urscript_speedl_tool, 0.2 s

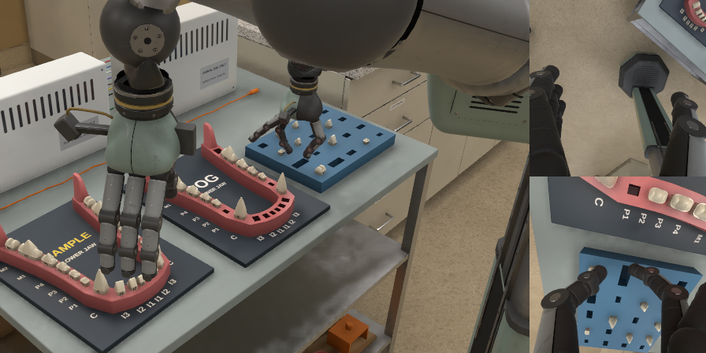R 115 784 1345, 0 100 0, -91 0 41, 25, tips 0 -22 145, 23 102 129, 0 21 147, -23 102 130. L -107 479 642, 0 100 0, 18 0 98, 126, tips 0 76 145, 23 -74 147, 0 -74 147, -23 -74 147. Base. Camera 882, 3 54 84, 100 -5 0

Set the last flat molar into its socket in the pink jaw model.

speedl(in_tool([-0.089, -0.109, 0.009, -0.01, -0.03, 0.69]), a=5) # right
rq_move(204) # right
set_thumb([0.000, 0.000, 0.000]) # right
set_index([0.000, 0.000, 0.000]) # right
set_middle([0.000, 0.000, 0.000]) # right
set_ring([0.000, 0.000, 0.000]) # right
speedl(in_tool([0.000, 0.000, 0.000, 0.00, 0.00, 0.00]), a=5) # left
rq_move(0) # left
set_thumb([0.000, 0.000, 0.000]) # left
set_index([0.000, 0.000, 0.000]) # left
set_middle([0.000, 0.000, 0.000]) # left
set_ring([0.000, 0.000, 0.000]) # left
set_base([0.000, 0.000, 0.00])
